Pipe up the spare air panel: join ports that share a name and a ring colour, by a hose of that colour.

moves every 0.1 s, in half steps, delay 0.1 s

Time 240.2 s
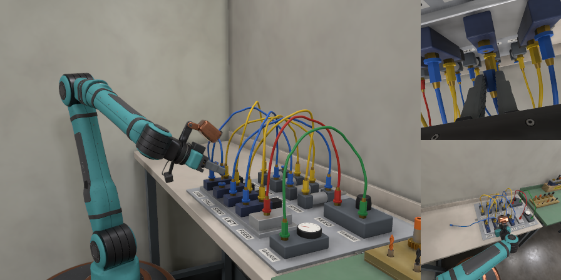C513 R509589539581548534461500592015

hold
hold
R497504501
R496512500
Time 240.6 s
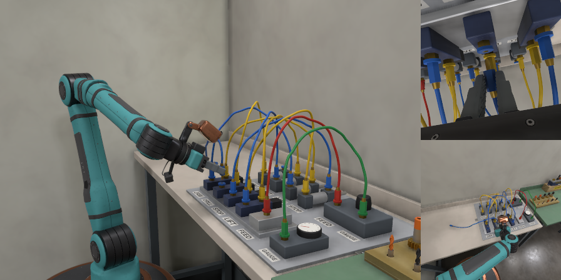C513 R509590539581548534461500592015

R496516500
R496518500
R497520501
R500524500499500502500
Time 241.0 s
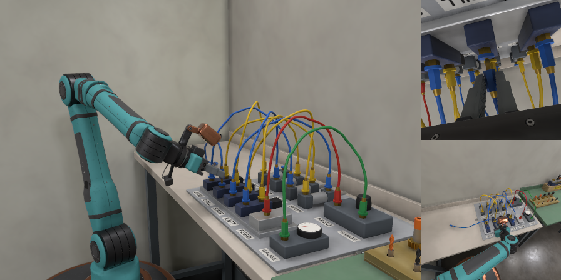C513 R509592540581548534461500592015

R500530500499500504500
R502538501497500507500
R502538501497500507500
R504536501497500509500
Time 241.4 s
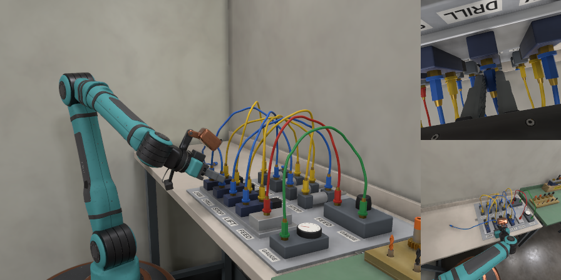C513 R509596539581549533461501592015

hold
R501530503
R499514502500500504500
R497498501502500501500
R497494501
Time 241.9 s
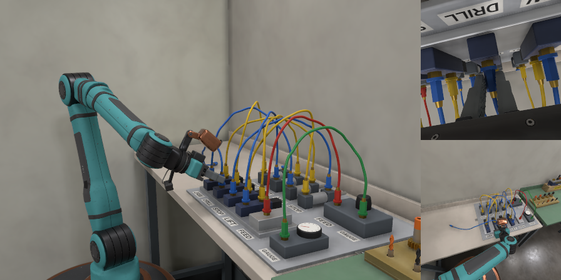C513 R509596539581548533462501592015

hold
R497494501501498498500
hold
hold
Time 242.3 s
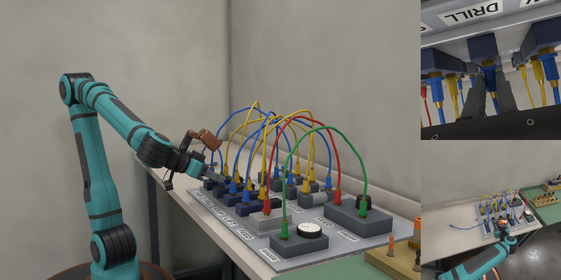C513 R509596539581549533462501592015

hold
hold
hold
R497494501503500499511
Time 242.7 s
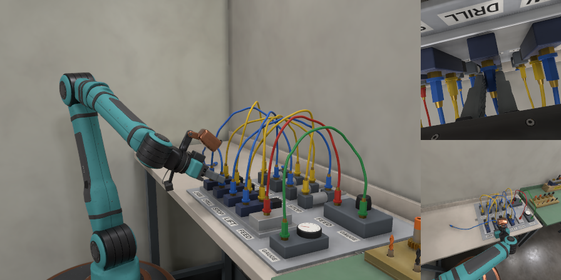C513 R509596539581548533461501592015

hold
hold
R500500500500500500500
hold
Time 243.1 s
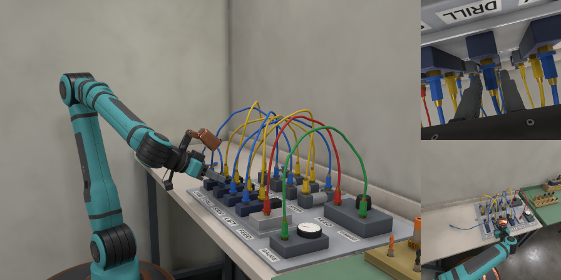C513 R509596540581548534461500592026

R498498499
hold
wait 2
R481488493
R461476485
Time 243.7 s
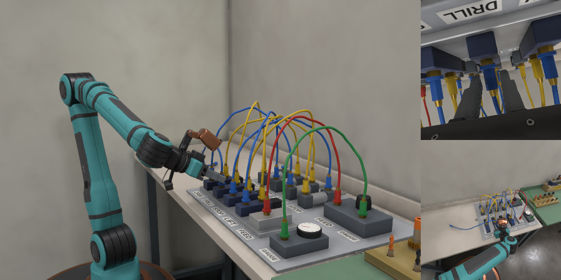C513 R509596540581548534461500592026

R432456481499500502500
R412438489498500506500
R403424519495504513500
R404420556494508521500
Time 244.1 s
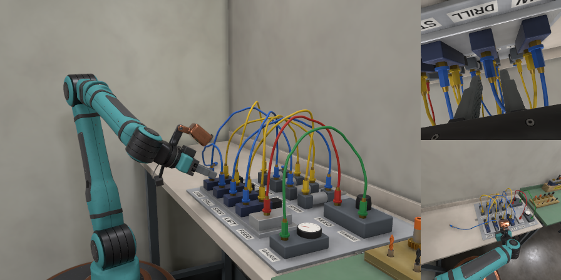C513 R500590537581549534461500592026

R416422599492512527500
R429432621491516529500
R446444616493516525500
R457456597495516519500
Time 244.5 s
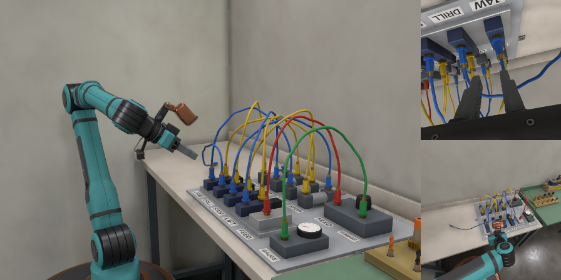C513 R487578550575560527467499594026

R468464580496514516500
R473468573497514514500
R479474567501514513500
R486480561506516513500
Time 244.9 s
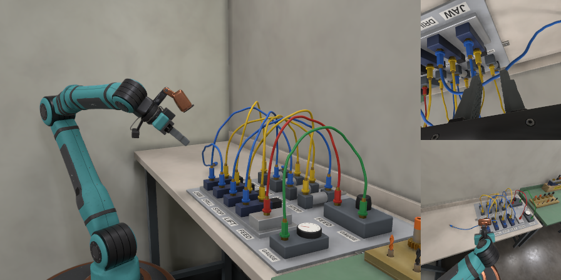C513 R481571565570569519475499597026

R492484555510518514500
R496486552512520513500
R498488551512520513500
R498490551512518513500
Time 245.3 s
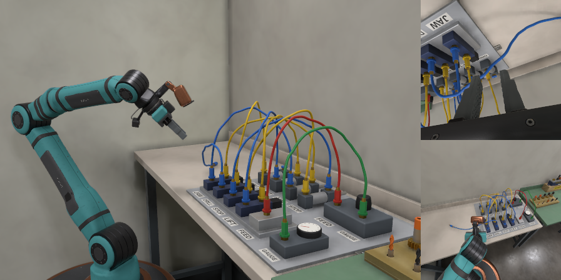C513 R479569575566574515485493599026

R505494549516522514500
R510498548522528517500
R516502549529534519500
R520506554533540521500
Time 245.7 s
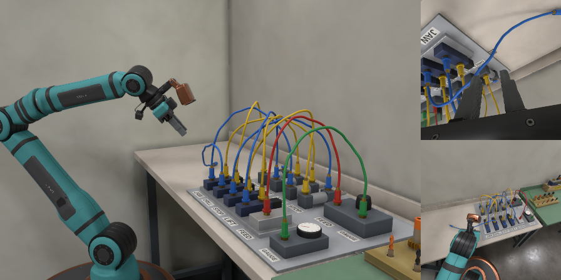C513 R479568583561578513499485599026

R523508560536544524500
R525508565538548525500
R525508565537550527500
R525510565535552526500
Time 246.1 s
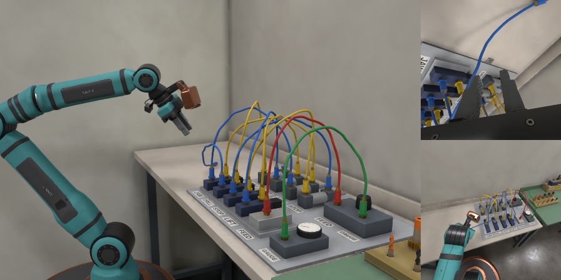C513 R482569592554583514525468591026

R525512565534552528524
R526514563533552527500
R526518563531552526500
R525520565530554528500
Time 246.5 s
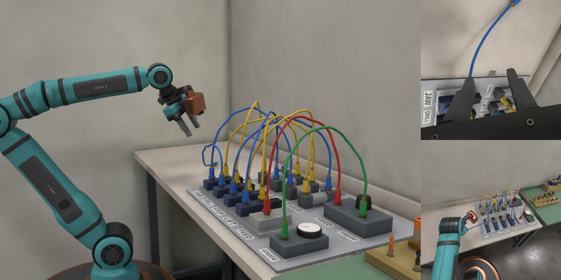C513 R486571602546587516555458572050

R527526570531558531500
R533538583534570536500
R537550595537584544500
R543560608538596548500
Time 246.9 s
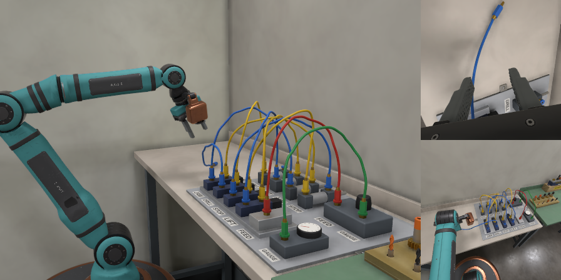C513 R491575614537591518581459542050

R545568615535604554500
R542572612530600552500
R538574599525590548500
R528572574517566534500
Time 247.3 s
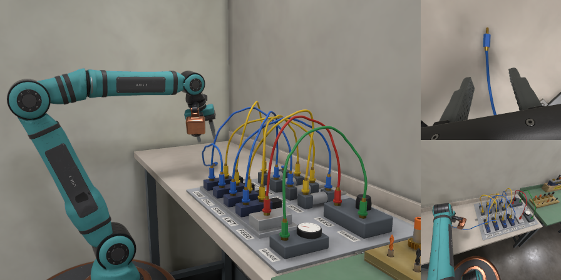C513 R498586631521596521597482484050

R517568547509540521500
R506548524505518510500
R501526509
hold
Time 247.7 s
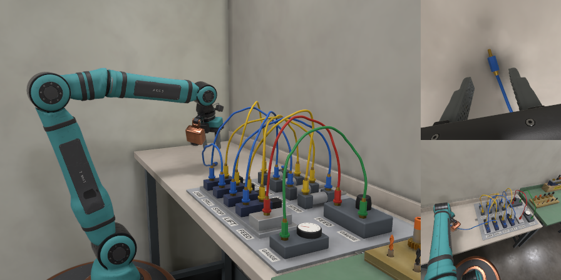C513 R502597641512597522590499455050

hold
hold
R500512500503496499474
R503528499505492498500
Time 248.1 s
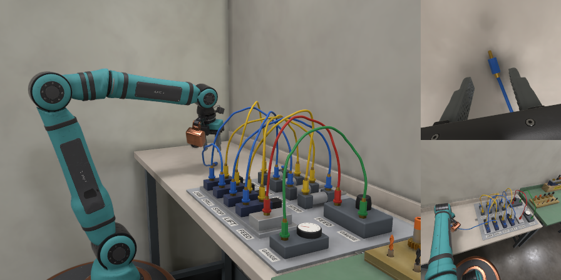C513 R502598641512597523589500455050

R505548498506488496500
R507560498506486496500
R507558503505488498500
R507550505
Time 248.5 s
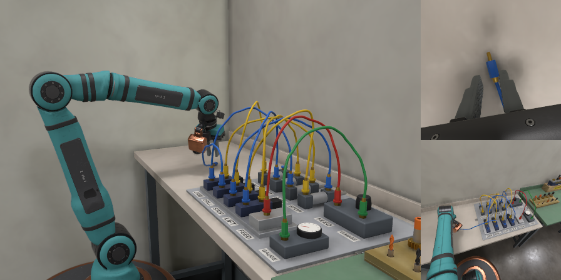C513 R503605641512596526592499460024

R504540506503496499500
R502532507
R500520504
R499510504
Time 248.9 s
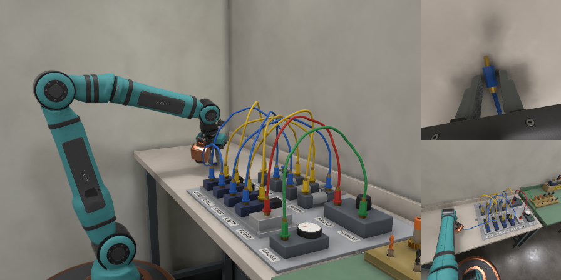C513 R504612642512595528593500463024

hold
hold
hold
R498498499500500500476
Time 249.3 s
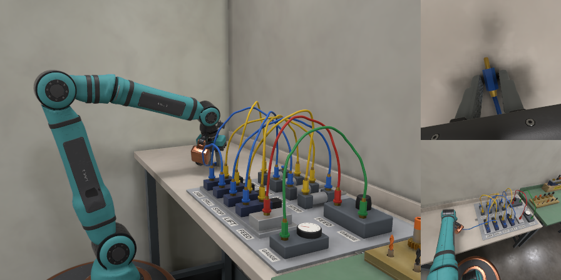C513 R504614643512595528593500463024

hold
hold
hold
hold
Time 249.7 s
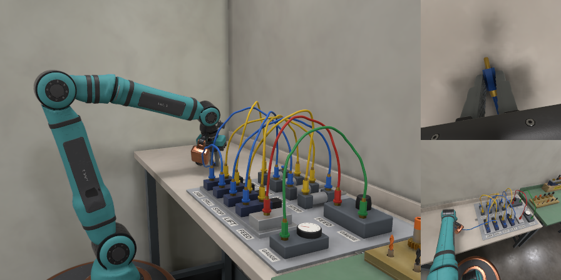C513 R504614643512595528593500463015

hold
R500476500
R503452497498500499500
R516420487489494496500
R533402474476488491500
R562400453454476487500
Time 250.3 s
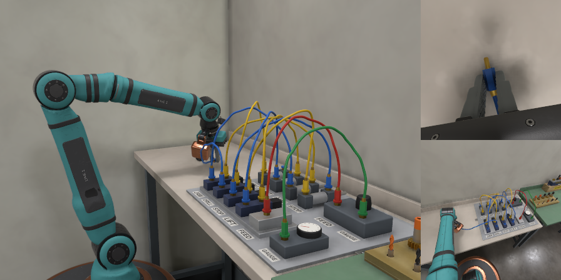C513 R505608642512596527593498464015

R588408435434468482500
R606414422419462483500
R615416415412460484500
R618416412408460489500
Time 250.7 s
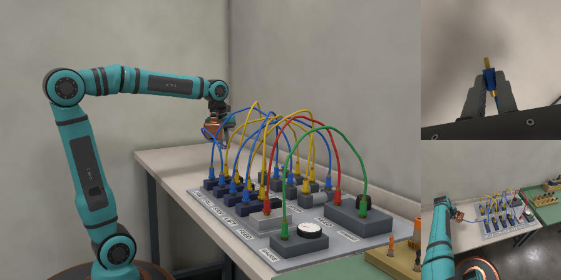C513 R517593633518598499597483483015

R620416412406460495500
R618416412406462499500
R618418412405464503500
R613430410410470507500
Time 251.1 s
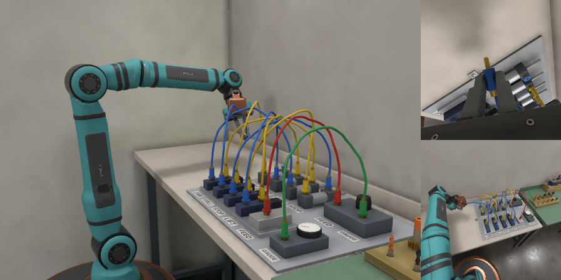C513 R537580619526586456596479516015

R604448409416476507500
R588480407432484505500
R569514406449490500500
R552542406463494495500
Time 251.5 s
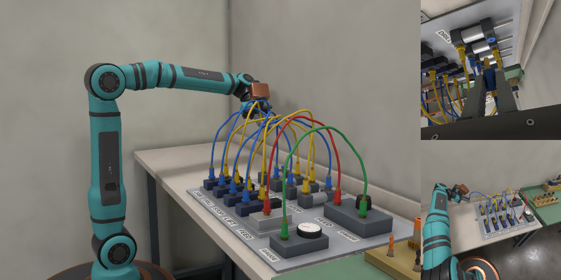C513 R554571605532560426593495536015

R542560409473498492500
R533568416479498492500
R528568425483500494500
R518564445489500496500
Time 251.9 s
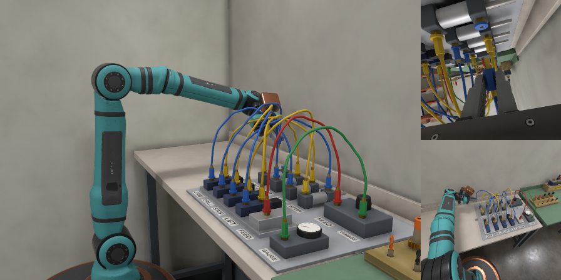C513 R562579590535545418592499538015

R510554467
R504534484
hold
R499504497
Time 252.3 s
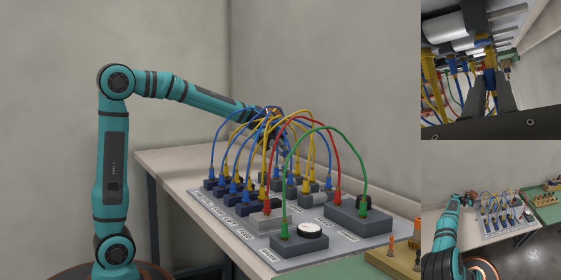C513 R565588583536540415592499538015

R498500499
hold
hold
R498506499
R497512501
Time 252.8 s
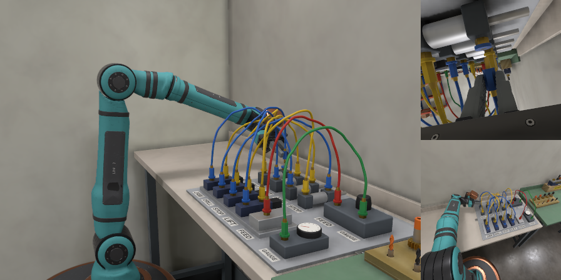C513 R565589583536540415592499538015

R497518501
R498518499
R496520499
R497522497
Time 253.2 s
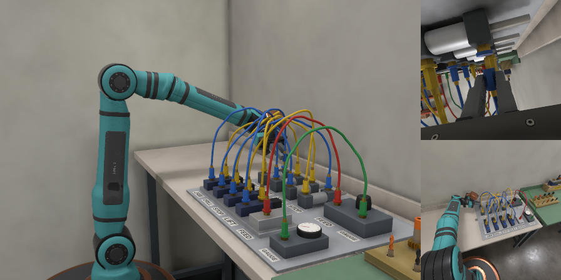C513 R565592583536540415592499538015

R499530497504500501500
R500538496507500503500
R500538496509500503500
R500540496509500505500
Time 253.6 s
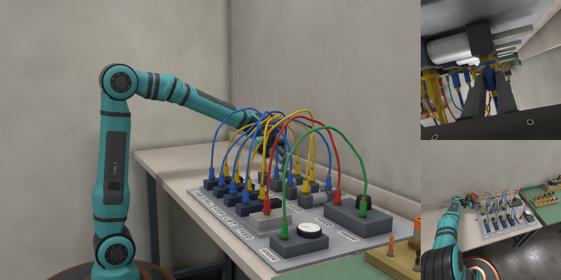C513 R565595583536540416592498538015

hold
R500530496
R499516497505500504500
R498500499499500502500
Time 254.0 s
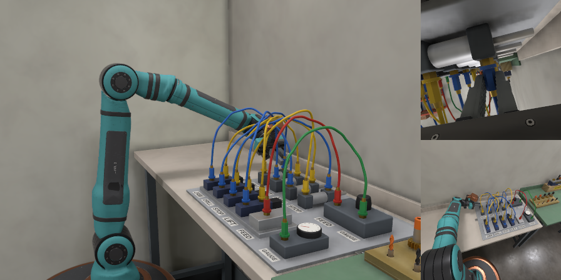C513 R565596583536539415592498539015

R498496499
hold
hold
hold
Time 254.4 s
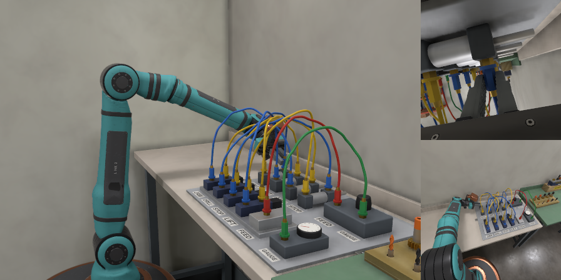C513 R565596583535539415592500538015

hold
hold
R498494499501500498511
hold
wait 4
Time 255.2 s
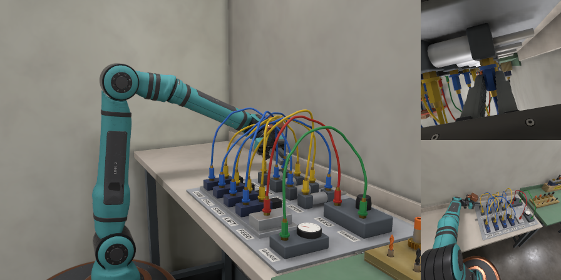C513 R565596583536540415592499538018

hold
R498500499
hold
hold
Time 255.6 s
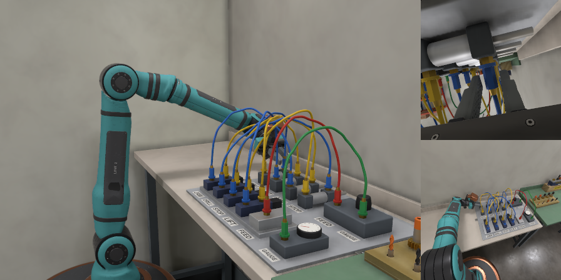C513 R565596583536539415592499539026

hold
R491490514
R482482532500500500524
R467470554504500501500
R453460568507500503500
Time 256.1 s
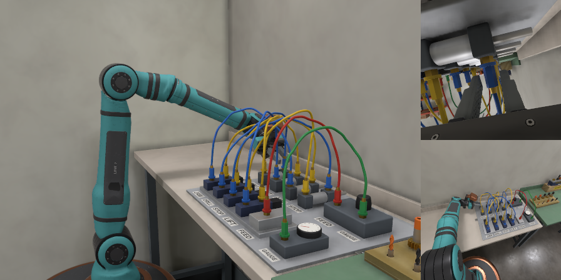C513 R564595585536539415592499539029

R431452577518500509500
R413446579526500512500
R401444576533500514500
R403446571533500514500
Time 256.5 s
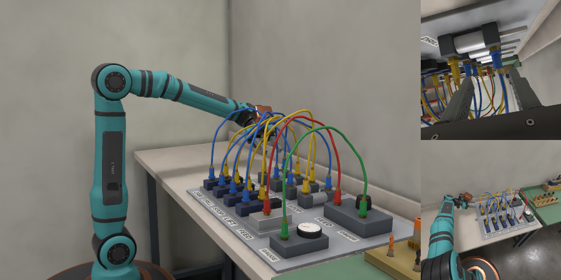C513 R555588597534547419592499539050

R420456555529500513500
R440466540522500510500
R464480523
hold
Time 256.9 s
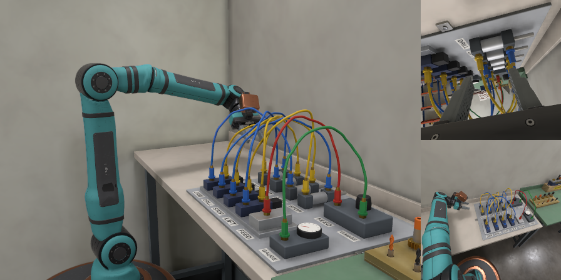C513 R541581607531562427592499539050

hold
hold
hold
hold
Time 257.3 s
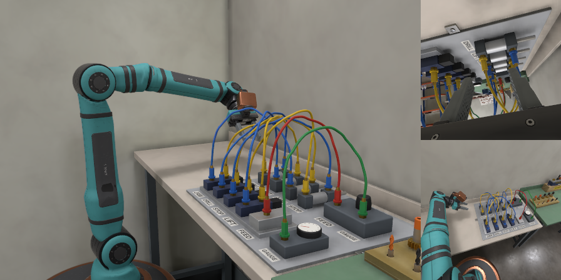C513 R539580609530564429592500539050

hold
hold
hold
hold
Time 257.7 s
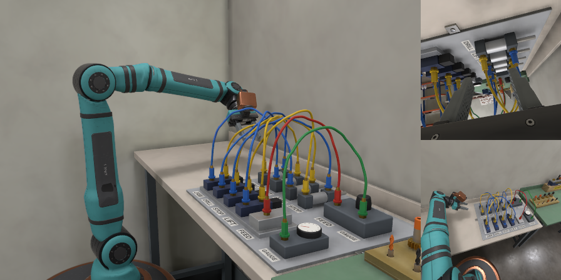C513 R539580609530564429592500539050

hold
hold
hold
hold
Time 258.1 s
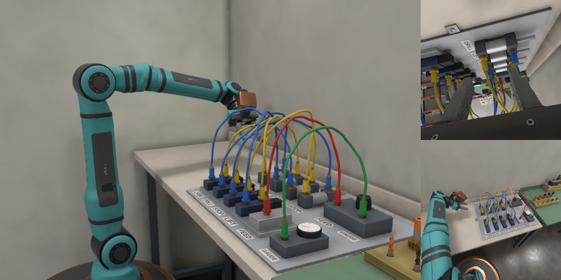C513 R539580609530564429592500539050

done
